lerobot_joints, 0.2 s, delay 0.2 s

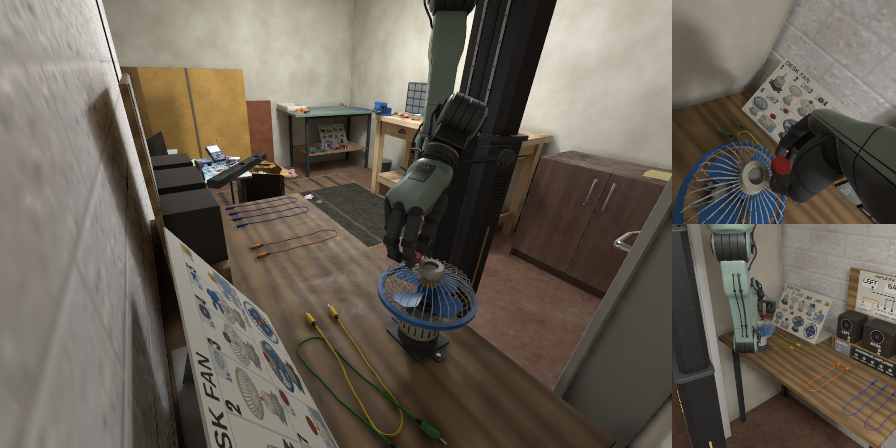R joints -63 6 114 -22 -85 33, 375 439 1007, 5 6 -100, 90 43 7, 27, tips 20 33 149, 31 79 150, 8 79 150, -13 51 67. Torso joints 773. Camera 653 840 1301, -27 -85 -46, -96 29 3
{"j1.pos": -62.8, "j2.pos": 6.4, "j3.pos": 113.8, "j4.pos": -22.0, "j5.pos": -85.0, "j6.pos": 32.9, "grip.pos": 23, "thumb_x.pos": 19.8, "thumb_y.pos": 32.9, "thumb_z.pos": 148.7, "index_x.pos": 31.0, "index_y.pos": 78.9, "index_z.pos": 149.8, "middle_x.pos": 7.6, "middle_y.pos": 79.1, "middle_z.pos": 150.0, "ring_x.pos": -13.3, "ring_y.pos": 51.4, "ring_z.pos": 67.2, "t1.pos": 773.3}

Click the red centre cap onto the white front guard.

{"j1.pos": -67.1, "j2.pos": 9.5, "j3.pos": 112.1, "j4.pos": -23.1, "j5.pos": -91.6, "j6.pos": 34.4, "grip.pos": 11, "thumb_x.pos": 21.2, "thumb_y.pos": 52.7, "thumb_z.pos": 142.9, "index_x.pos": 29.7, "index_y.pos": 69.0, "index_z.pos": 147.2, "middle_x.pos": 7.3, "middle_y.pos": 68.8, "middle_z.pos": 146.2, "ring_x.pos": -13.3, "ring_y.pos": 51.0, "ring_z.pos": 67.4, "t1.pos": 773.4}
